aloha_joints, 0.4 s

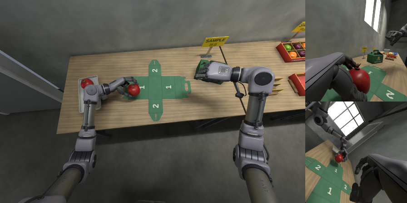R joints 26 26 103 86 -86 -61, 551 -209 221, 31 43 -85, 6 88 47, 13, tips 15 27 108, 23 66 110, 5 44 75, -11 40 67, -27 37 60. L joints 14 13 93 76 -69 -18, 540 134 94, -7 -76 -64, -85 38 -36, 68, tips 15 -3 125, 24 -86 125, 5 -86 125, -12 -42 56, -28 -40 51. Torso joints 457. Base. Head 3 69. Camera 216 3 744, 36 2 -93, 5 -100 0
[0.246, 0.223, 1.629, 1.326, -1.201, -0.307, 0.70, 0.015, -0.003, 0.125, 0.024, -0.086, 0.125, 0.005, -0.086, 0.125, -0.012, -0.042, 0.056, -0.028, -0.040, 0.051, 0.453, 0.458, 1.802, 1.505, -1.500, -1.072, 0.13, 0.015, 0.027, 0.108, 0.023, 0.066, 0.110, 0.005, 0.044, 0.075, -0.011, 0.040, 0.067, -0.027, 0.037, 0.060, 0.457, 0.000, 0.000, 0.000, 0.051, 1.200]

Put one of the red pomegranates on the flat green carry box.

[0.337, 0.002, 1.512, 1.145, -1.238, -0.367, 0.55, 0.018, -0.021, 0.124, 0.023, -0.077, 0.125, 0.005, -0.077, 0.124, -0.012, -0.043, 0.056, -0.027, -0.040, 0.051, 0.453, 0.458, 1.801, 1.506, -1.500, -1.072, 0.13, 0.015, 0.027, 0.108, 0.022, 0.066, 0.110, 0.005, 0.044, 0.075, -0.011, 0.040, 0.066, -0.027, 0.037, 0.059, 0.457, 0.000, 0.000, 0.000, 0.051, 1.200]
